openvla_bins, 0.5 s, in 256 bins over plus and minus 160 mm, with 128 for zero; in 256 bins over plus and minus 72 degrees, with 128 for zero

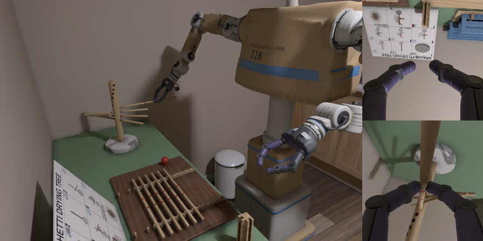R -147 -117 1361, -63 75 20, 44 55 -70, 4, tips 0 -10 145, 0 11 146. L 224 121 627, -81 57 -11, 41 44 -80, 18, tips 0 17 146, 0 -17 146. Base. Camera 654, -5 -92 -39

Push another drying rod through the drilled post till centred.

121 130 124 128 128 128 0 128 128 128 128 128 128 128 128 128 128 128 128 37 128 128 128 128 128 128 128 128 128
